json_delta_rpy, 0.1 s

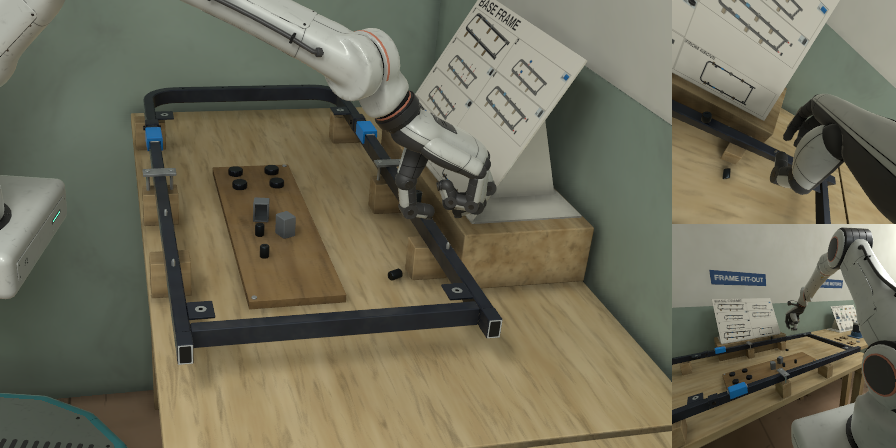R 825 -49 137, 5 4 -100, 99 16 5, 12, tips 25 43 154, 25 91 156, 9 61 105, -14 57 94, -30 55 85. Base. Camera 671 -1317 764, 0 89 -45, 100 3 6

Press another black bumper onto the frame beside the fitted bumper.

{"arm": {"position": {"x": -6.4, "y": 3.8, "z": -3.3}, "rotation": {"roll": 2.3, "pitch": -0.1, "yaw": -5.5}}}
